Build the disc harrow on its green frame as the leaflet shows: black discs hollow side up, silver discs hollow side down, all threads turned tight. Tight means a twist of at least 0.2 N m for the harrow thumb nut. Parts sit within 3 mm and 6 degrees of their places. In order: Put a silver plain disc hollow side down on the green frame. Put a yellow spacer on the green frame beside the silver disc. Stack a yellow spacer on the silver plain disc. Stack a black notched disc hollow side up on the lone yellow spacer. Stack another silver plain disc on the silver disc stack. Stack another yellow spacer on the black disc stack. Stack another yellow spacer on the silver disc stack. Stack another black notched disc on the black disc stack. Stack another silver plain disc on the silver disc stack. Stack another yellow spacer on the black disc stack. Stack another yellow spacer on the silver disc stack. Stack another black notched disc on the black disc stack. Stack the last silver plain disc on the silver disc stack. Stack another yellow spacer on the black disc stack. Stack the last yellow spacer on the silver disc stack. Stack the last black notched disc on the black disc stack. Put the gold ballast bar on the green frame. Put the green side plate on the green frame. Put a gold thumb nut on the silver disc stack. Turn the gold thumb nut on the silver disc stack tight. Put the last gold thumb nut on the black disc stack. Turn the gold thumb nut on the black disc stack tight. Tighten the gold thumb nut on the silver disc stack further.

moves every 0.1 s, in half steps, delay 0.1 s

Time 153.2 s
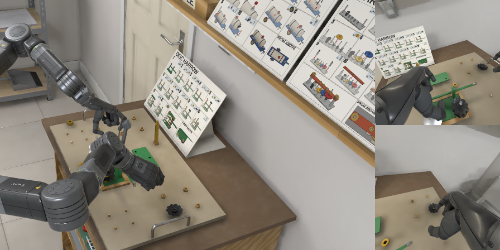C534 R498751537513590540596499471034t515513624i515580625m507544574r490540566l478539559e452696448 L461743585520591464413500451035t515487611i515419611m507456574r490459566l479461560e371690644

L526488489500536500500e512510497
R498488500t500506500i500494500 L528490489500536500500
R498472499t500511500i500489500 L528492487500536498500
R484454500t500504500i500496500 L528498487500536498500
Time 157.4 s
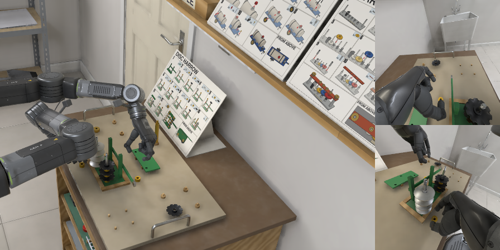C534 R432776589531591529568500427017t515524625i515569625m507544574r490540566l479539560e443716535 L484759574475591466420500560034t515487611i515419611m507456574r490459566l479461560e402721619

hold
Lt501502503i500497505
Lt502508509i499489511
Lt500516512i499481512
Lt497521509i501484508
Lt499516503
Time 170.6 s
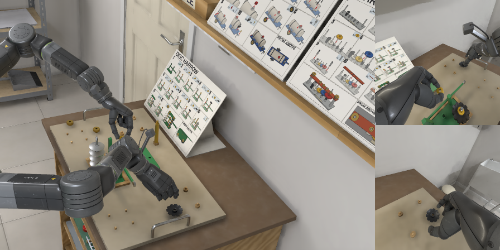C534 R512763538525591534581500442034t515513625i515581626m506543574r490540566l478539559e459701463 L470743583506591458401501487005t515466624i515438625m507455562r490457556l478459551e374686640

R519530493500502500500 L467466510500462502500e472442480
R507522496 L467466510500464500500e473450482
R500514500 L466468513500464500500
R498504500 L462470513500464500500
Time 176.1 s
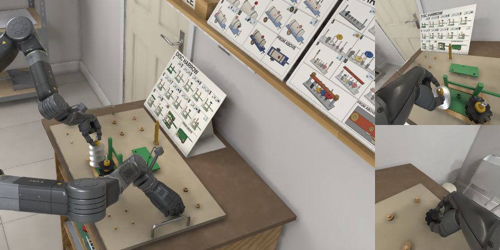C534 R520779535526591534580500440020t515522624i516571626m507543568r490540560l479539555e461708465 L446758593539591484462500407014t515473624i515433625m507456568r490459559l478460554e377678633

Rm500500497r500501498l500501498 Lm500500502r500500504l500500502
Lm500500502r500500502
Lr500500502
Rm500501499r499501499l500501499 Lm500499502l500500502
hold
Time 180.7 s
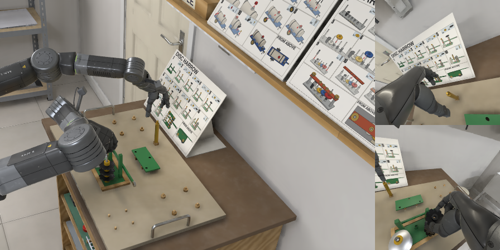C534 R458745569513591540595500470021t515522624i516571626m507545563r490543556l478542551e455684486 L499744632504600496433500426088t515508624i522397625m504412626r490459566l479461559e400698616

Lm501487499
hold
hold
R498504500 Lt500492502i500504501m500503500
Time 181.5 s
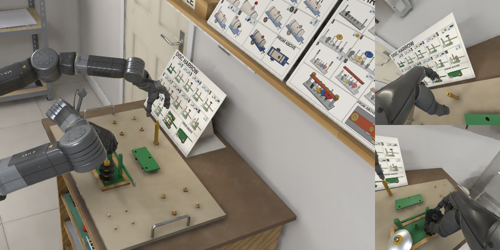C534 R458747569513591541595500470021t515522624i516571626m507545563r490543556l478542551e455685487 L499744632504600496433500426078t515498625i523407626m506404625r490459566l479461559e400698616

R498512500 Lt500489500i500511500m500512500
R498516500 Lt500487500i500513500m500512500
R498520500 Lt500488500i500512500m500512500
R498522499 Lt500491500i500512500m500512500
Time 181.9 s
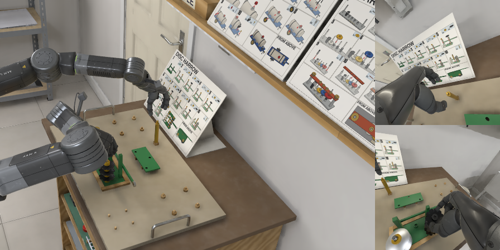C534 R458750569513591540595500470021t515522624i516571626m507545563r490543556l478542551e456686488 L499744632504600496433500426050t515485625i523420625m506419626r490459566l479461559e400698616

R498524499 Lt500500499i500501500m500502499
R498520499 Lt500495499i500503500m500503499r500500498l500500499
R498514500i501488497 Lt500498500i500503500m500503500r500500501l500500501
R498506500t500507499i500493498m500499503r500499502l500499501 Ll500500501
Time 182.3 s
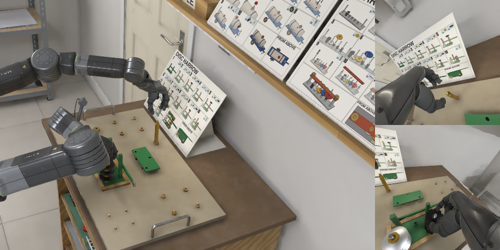C534 R458755569513591540595500470021t515522624i516571626m507545563r490543556l478542551e457689489 L499744632504600496433500426039t515480624i523425625m506425625r490459565l479461559e400698616

Rt500498500i499502500m500498507r500498507l501498505 Lt500499500i500501500m500501500r500500501l500500501
Rt500492500i500508500m500499507r500498506l501497506 Lt500493499i500503499m500503499r500500498l500500498
Rt500491500i500510500m500499508l501498506 Lt500499500i500501500m500501500r500501500l500500499
Rm500500506r500500502l500499504 Lt500496500i500502500m500503500r500500499
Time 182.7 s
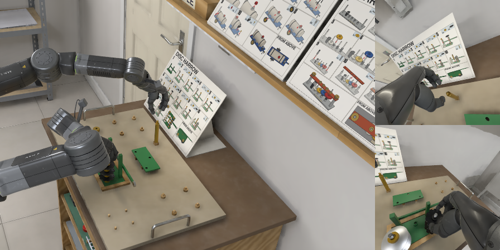C534 R458756569513591541595500470027t515518624i515576626m507544569r490540562l478539556e457690489 L499744632504600496433500426029t515474624i523431625m506430625r490459565l479461559e400698616

Ri500503500r500500502l500500502 Lt500503501i500499501m500499501r500500501l500500501
Rr500500502l500500502
Rr500500502
Ri500499500r500500502
R498496499
hold
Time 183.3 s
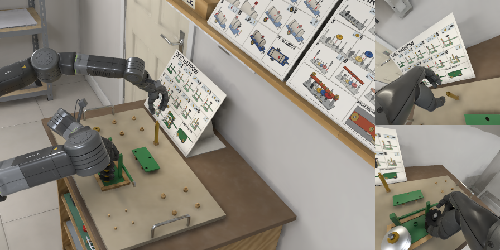C534 R458756569513591540595500470034t515513624i515581626m507543574r490540565l478539560e457690489 L499744632504600496433500426031t515476625i523430626m506430626r490460566l478461559e400698616

R498496500
hold
hold
R498490499 L496506501500506500500
R498480499 L496514499500512500500
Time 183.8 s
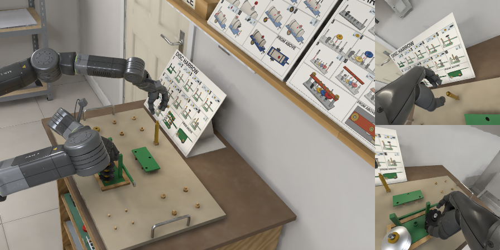C534 R458756569513591540595500470034t515513624i515580626m507543575r490540566l478539560e457690489 L499744632504600496433500426032t515476625i523430626m506430626r490460566l478461559e400698616

R498470492e493480487 L496520501500518500500
R504464483 L498520500501520498500
R524460463 L498520500500516498500
R544458446 L498518499500512500500
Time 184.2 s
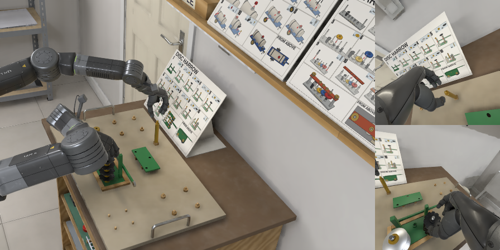C534 R459751568513591540595500470034t515513624i515580626m507543575r490540566l478539560e456686486 L499748632503600496426500433032t515476625i523430626m506430626r490460566l478461559e398699620

R562468435 L498516499
R572478435 L498510499
R577490438 L498506499
R579496443e490520426
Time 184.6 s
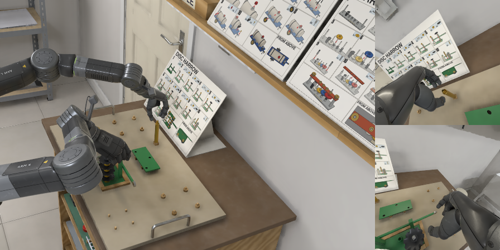C534 R472744554513591540595500470034t515513624i515580626m507543575r490540566l478539560e455687467 L499753632503600496421500439032t515476625i523430626m506430626r490460566l478461559e398701622

R576504448 L496500501
R569508452
R558514459
R548516468
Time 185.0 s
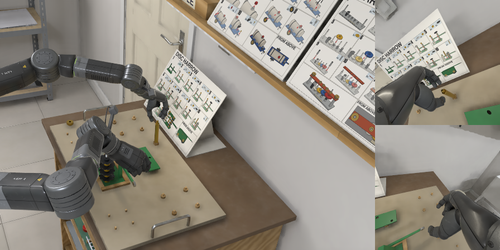C534 R486744544513591540595500470034t515513624i515580626m507543575r490540566l478539560e453692453 L499753632503600496421500438032t515476625i523430626m506430626r490460566l478461559e398701622

R534518477
R523520484
R512518491
R505512497
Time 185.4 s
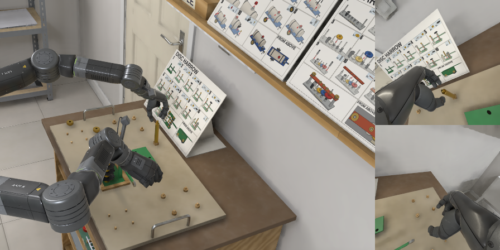C534 R497749537513591540595500470034t515513624i515580626m507543575r490540566l478539560e453697448 L499753632503600496421500438032t515476625i523430626m506430626r490460566l478461559e398701622

R500504500
hold
R496498501
hold
hold
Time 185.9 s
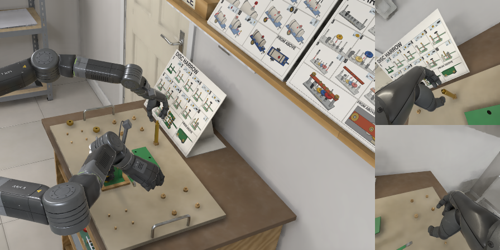C534 R498751536513591540595500470034t515513624i515580626m507543575r490540566l478539560e453698447 L499753632503600496421500438032t515476625i523430626m506430626r490460566l478461559e398701622

Rt500498501i501504501m499500504
Rt500490501i503512501m499502520
Rt500482500i505520500m498523542
Rt500479498i506520498m500555544
Rt500485497i506513497m501553527
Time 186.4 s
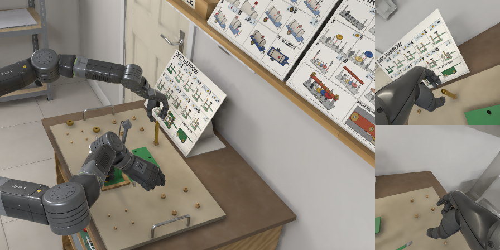C534 R498751536513591540595500470052t515503626i518593627m505547598r490540566l478539560e453698447 L499753632503600496421500438032t515476625i523430626m506430626r490460566l478461559e398701622

Rt500492498m502539507
Rm501517500
hold
hold
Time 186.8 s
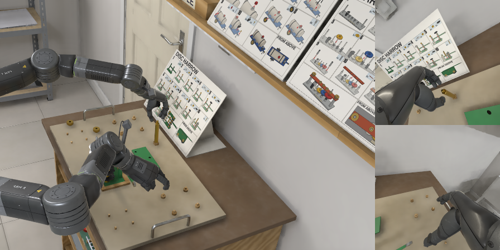C534 R498751536513591540595500470096t515488623i524602625m506604625r490540566l478539560e453698447 L499753632503600496421500438032t515476625i523430626m506430626r490460566l478461559e398701622

hold
Rt500507502i501500500m500498500 L500508500
Rt500513502i500494500m500492500 L502518501
Rt500515501i500491500m500488500 L502528501e508516492
Rt500511500i500492499m500488500 L500534502e507516494
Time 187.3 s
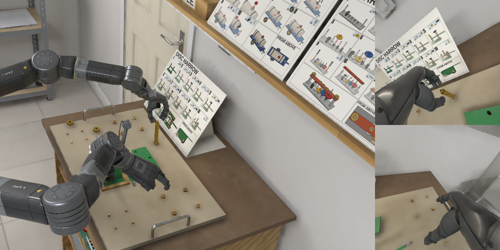C534 R498751536513591540595500470093t515494625i524600626m506603625r490540566l478539560e453698447 L499755632503600496421500438032t515476625i523430626m506430626r490460566l478461559e398703621

Rt500498500i500501500m500499500 L498528500
Rt500505500i500498500m500496500r500500499l501500499 L498516500
Rt500502500m500498500r500500501l501500500 L496506501
Rt500502500i500498500m500495500r500500501
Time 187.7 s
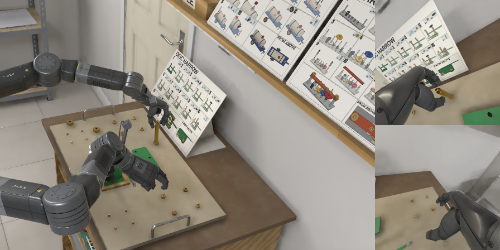C534 R498752537513591540595500470079t515501625i524595626m506595626r490540566l478539560e453698447 L500761632503600496421500438032t515476625i523430626m506430626r490460566l478461559e399705621

Rt500500499i500497500m500497500r500500501
Rt500505500i500499500m500497500r500500499l500500499 Lt500496500i500504500m500503500
Rt501512500i500495500m500495499r500500497l500500497 Lt500494500i500506500m500505500
Rt500499500i500500499m500499500r499500500l500501500 Lt500494500i500506500m500506500
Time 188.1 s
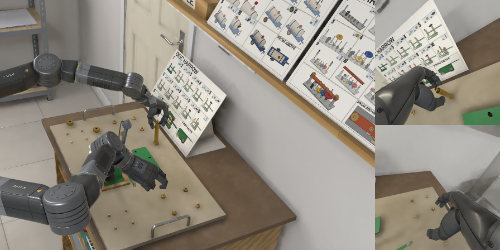C534 R498751536513591540595500470069t515506624i524590626m506589625r490540566l479539560e453698447 L500762632503600496421500438030t515476625i523431626m506430626r490460566l478461559e399705621

Ri500500499m500501500r500500501l500500501 Lt500494500i500507500m500506500
Ri500501500 Lt500495500i500506500m500506500
Lt500495500i500507500m500506500
Lt500495500i500507500m500506500
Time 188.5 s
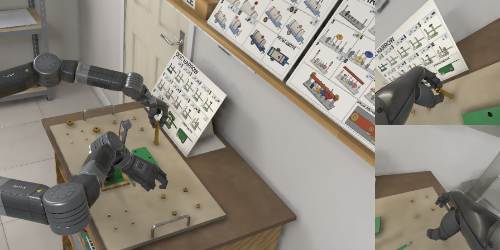C534 R498751536513591540595500470069t515505625i524589625m506589625r490540566l479539560e453698447 L500762632503600496421500438013t515468625i523440626m506439626r490460566l478461559e399705621

Lt500499499i500502499m500506499
Lm500503500
Lt501490497i499506498m500502498r500500499
Lt501483496i499509498m500504498r500500497l501500497
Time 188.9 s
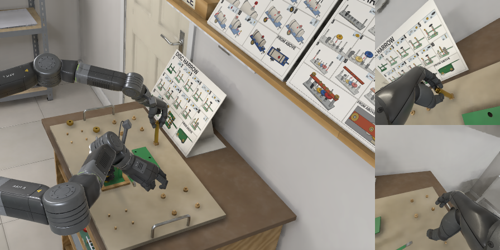C534 R498751536513591540595500470069t515505624i524589626m506589625r490540566l479539560e453698447 L500762632503600496421500438010t515468625i524442625m506443626r490460566l478461559e399705621

Lt501484496m500505497
Lr500500497
Lm500506497r500500497l501499498
Lt502487496l501499498
Lr500500497l500500498
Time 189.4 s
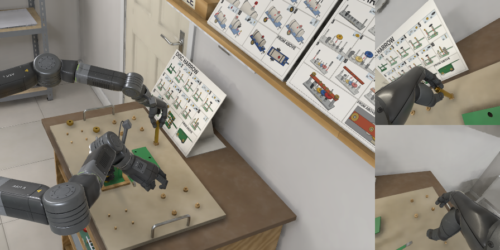C534 R498751536513591540595500470069t515505624i524589626m506589625r490540566l479539560e453698447 L500762632503600496421500438007t515465625i525444626m506443625r490460562l479460556e399705621

Lr500500497l500500498
hold
L496490501r500499497l500499498
L496480501
L496470501t502486496i497509497m500507497l500499498
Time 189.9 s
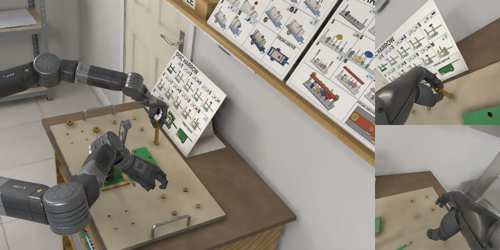C534 R498751536513591540595500470069t515505624i524589626m506589625r490540566l479539560e453698447 L500762632503600496421500438007t515465625i525444626m506443625r490460559l479460553e399705621

L493466498t502487496m500506497r499499499
L481458482500502500500t502486495l500499499
L466454463500504500500t502484494i498510496m499507496r499498499
L452454446500506498500t503482494m499508496e465440525
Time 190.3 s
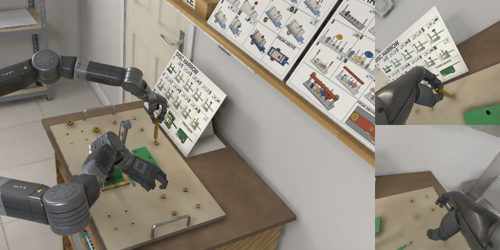C534 R498752537513591540595500470069t515505624i524589626m506589625r490540566l479539560e453698447 L498755630503600496421500439007t515465625i524444626m507443625r490458556l478459551e397701622

L441456434500508500500t503482494i497511496
L435460429500508500500
L435468428498510500500
L435470428498510500500e467456508
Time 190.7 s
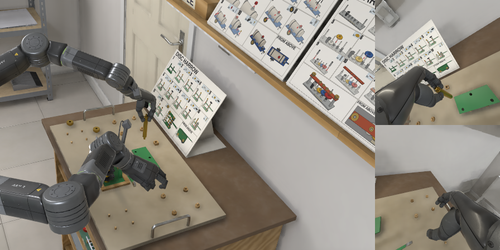C534 R498751536513591540595500470069t515505624i524589626m506589625r490540566l479539560e453697447 L487746617504600497418501443007t515465624i524443626m506443625r490457556l478458551e389688628

L434472426499510502500e469456501
L432476426499508502500e477464497
L434476424500508500500e477466497
L435488428500508502500e482472494
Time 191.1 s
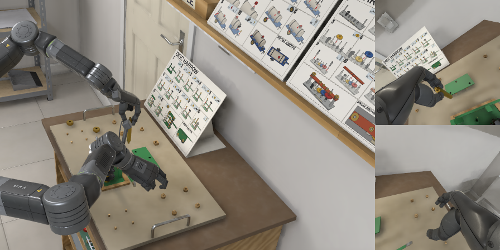C534 R498751537513590541595500470069t515505624i524589626m506589625r490540566l479539560e453698447 L473741601503600496414501449007t515465624i524443626m506443625r490457556l478458551e381679629

L443496436499506502500e490480492
L457516453498504500500e499492494
L474530471e505502497
L486536487e512510497
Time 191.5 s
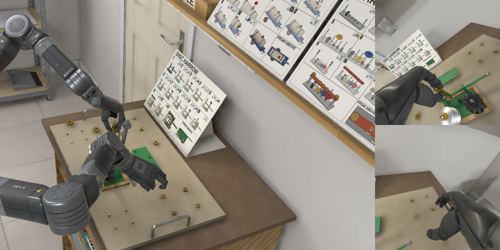C534 R498751536513591541595500470069t515505624i524589626m506589625r490540566l479539560e453698448 L461741587503600496412501453007t515465624i524443626m506443625r490457556l478458551e378674628

L495534495e512514499
L496524501e508510500
L496514501
L498504500
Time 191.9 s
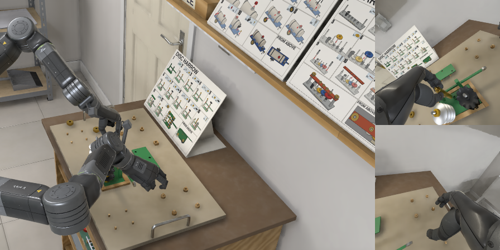C534 R498752537513591540595500470069t515505624i524589626m506589625r490540566l479539560e453698448 L460749586503600495412500453007t515465624i524443626m506443625r490457556l478458551e380676628

L498502500
hold
hold
hold
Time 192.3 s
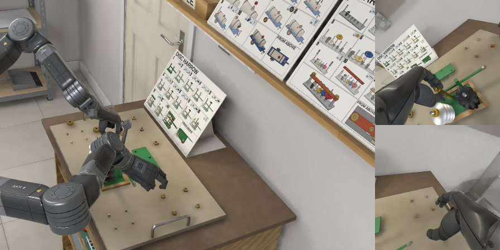C534 R498751536513591540595500470069t515505624i524589626m506589625r490540566l479539560e453698448 L460750586503600495412500453007t515465624i524443626m506443625r490457556l478458551e381677628

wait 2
L498498500
L502500501
L506502501
L504504501
L500506500
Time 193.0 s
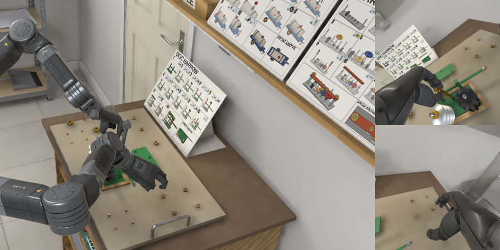C534 R498751536513591540595500470069t515505624i524589626m506589625r490540566l479539560e453698448 L461751586503600495412500453007t515465624i524443626m506443625r490457556l478458551e382677628

L498506500
L496506501
L496506501
L498506500
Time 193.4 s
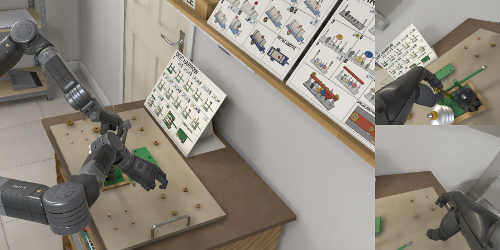C534 R498751536513591540595500470069t515505624i524589626m506589625r490540566l479539560e453698448 L461753586503600495412500453007t515465624i524443626m506443625r490457556l478458551e382679628

L498506500
L498506500
L496506501
L496508501
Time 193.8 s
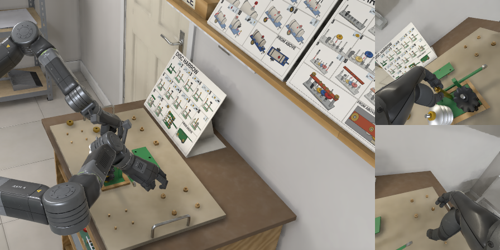C534 R498751537513591540595500470069t515505624i524589626m506589625r490540566l479539560e453698448 L461754585503600495412500453007t515465624i524443626m506443625r490457556l478458551e383679628

L496508501
L498506500
L498504500
L498506500
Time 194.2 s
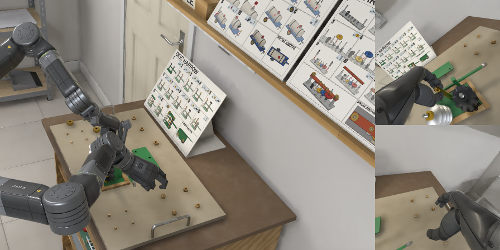C534 R498751537513591540595500470069t515505624i524589626m506589625r490540566l479539560e453698448 L461757586503600495412500453007t515465624i524443626m506443625r490457556l478458551e384681628

L496506501
L496506501
L498506500
L498506500
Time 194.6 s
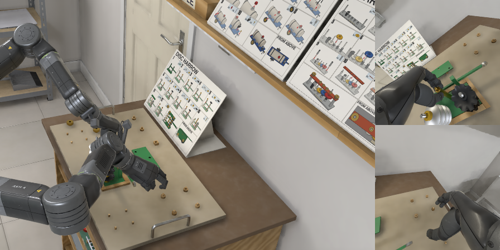C534 R498751536513591540595500470069t515505624i524589626m506589625r490540566l479539560e453698448 L461759586503600496412500453007t515465624i524443626m506443625r490457556l478458551e384682628

L498504500
hold
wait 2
Lt501491498i499506498m500504499
Lt500499500i500501500m500501500
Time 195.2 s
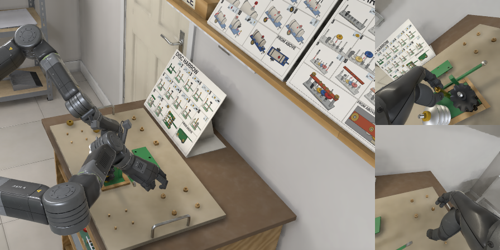C534 R498751536513591540595500470069t515505624i524589626m506589625r490540566l479539560e453698448 L461760585503600495412500453007t515465624i524443626m506443625r490457556l478458551e385682628

Lt500501500i500499500m500499500
Lt500501500i499498500m500498500
Lt500502499i499498499m500497499
Lt500502499i500497499m500497499
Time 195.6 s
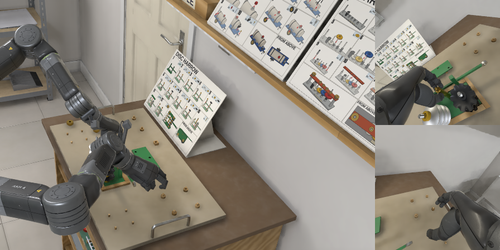C534 R498751536513591540595500470069t515505624i524589626m506589625r490540566l479539560e453698448 L461760585503600495412500453011t515467625i524442627m506441626r490457556l478458551e385682628

Lt501508499i500490499m500492499r500501504l500501503
Lt500508500i500490500m500492500
Lt500506500i500493500r500502507l501502506
Lt500501500i500498500l500501503
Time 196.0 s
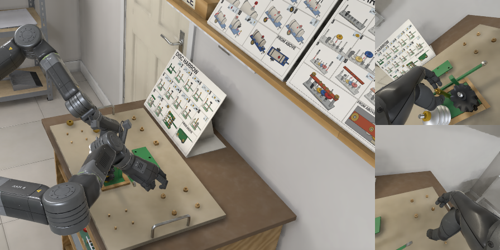C534 R498751536513591540595500470069t515505624i524589626m506589625r490540566l479539560e453698448 L461760585503600495412500453025t515474624i524433626m506434625r490458559l478459553e385682628

Lr500499503l500500503
Lr500500502l500500502
Lr500500502
Lr500501502
Ll501500501
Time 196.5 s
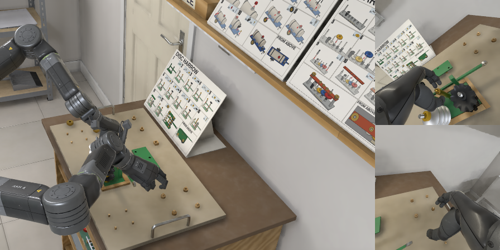C534 R498751536513591540595500470069t515505624i524589626m506589625r490540566l479539560e453698448 L461760585503600495412500453029t515475624i524431626m506432625r490459565l478460558e385682628

L496494501
L496488501l501501501
R497498511500498498500 L498478500e495486495
R495502528498494499500 L498472500
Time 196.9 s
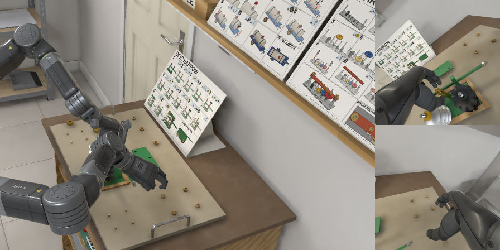C534 R498751537513591540595500470069t515505624i524589626m506589625r490540566l479539560e453698448 L461758586503600495412500453029t515475624i524431626m506432625r490460566l479461559e384682628

R492506551492486500500 L496466501
R490510577487478499500e520482571 L497460503
R489512589485474498500 L487458515
R487512590483470498500 L470458536500498502500
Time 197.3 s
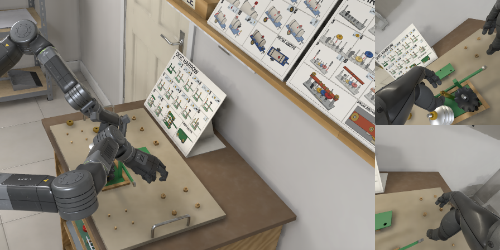C534 R497753547510593537598498480069t515505624i524589626m506589625r490540566l479539560e456696457 L461752585503600495412501453029t515475624i524431626m506432625r490460566l479461559e382679628

R486514586483470498500 L452464555500494502500t500505500i500496500m500495500e445482536
R487514581483470496500 L443476568500492500500e434486543
R489514581483468496500 L436488575502490500500e430496548
R491514579483470498500 L437498577502488501500e431504546
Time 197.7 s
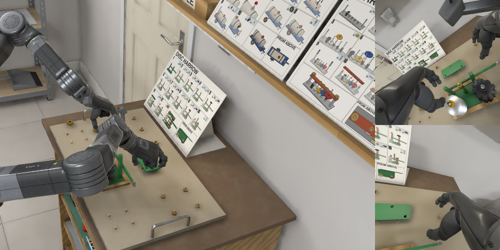C534 R494758567504597524600495506069t515505624i524589626m506589625r490540566l479539560e459694475 L451745599503600496414500449037t515479624i524428626m506427625r490460566l479461559e371675635

R491516579483470498500 L439502577500488502500e430508544
R489518579483470498500 L438504575501488504500e430510540
R488520577485470498500 L438506573502488501500
R488524577485472498500 L436510574502486501500
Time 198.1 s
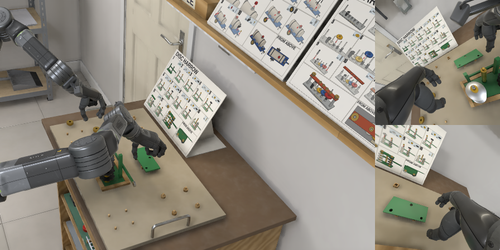C534 R492762584500599511596497529069t515505624i524589626m506589625r490540566l479539560e459696492 L438746615502600497419500441038t515480624i524427626m506427625r490460566l479461559e355676645

R491526572487476497500 L438512575502486501500e430546542
R493528562489482499500 L440514575503486503500e431550538
R495528545493488498500 L440518573503486503500e430556534
R496528526498492499500 L441518570502488501500e429560528
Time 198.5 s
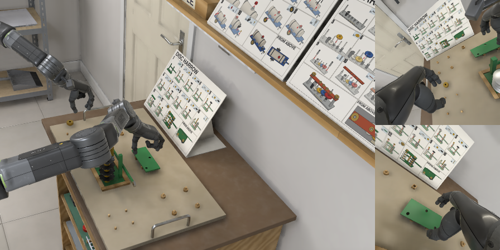C534 R491769599500600501590500544069t515505624i524589626m506589625r490540566l479539560e456701509 L425749632501600498426500433038t515480624i524427626m506427625r490460566l479461559e339685654

R497522513 L443520568502488501500
R499518502 L447522560502490501500e435554514
R500510498 L455522552502492501500e443558512
L463522544e454544505
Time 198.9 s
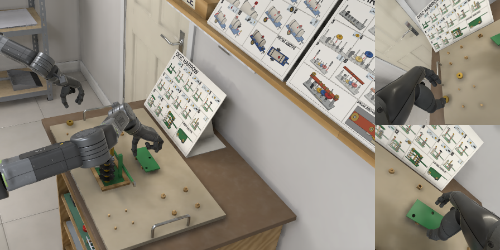C534 R490773602500600500589500547069t515505624i524589626m506589625r490540566l479539560e455705514 L413754647501600500431500427038t515480624i524427626m506427625r490460566l479461559e323697659

R501500498 L471524534500496502500
R499500496 L482524519
L490522509
L496518501
